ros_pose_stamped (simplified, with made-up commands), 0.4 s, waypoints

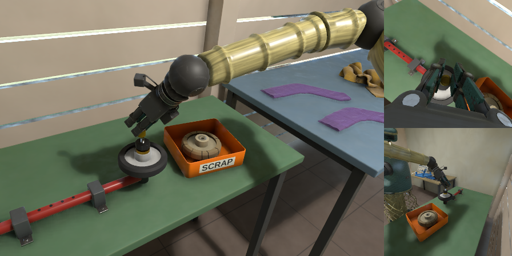R 802 -200 208, 63 1 -78, 2 -100 0, 21. Camera 347 275 628, 43 -72 -54, -82 -56 9
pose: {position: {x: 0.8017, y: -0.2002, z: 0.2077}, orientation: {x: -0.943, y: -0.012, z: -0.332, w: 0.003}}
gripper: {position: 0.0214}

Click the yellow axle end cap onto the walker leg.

pose: {position: {x: 0.7973, y: -0.2007, z: 0.1917}, orientation: {x: -0.944, y: -0.014, z: -0.330, w: 0.003}}
gripper: {position: 0.0000}
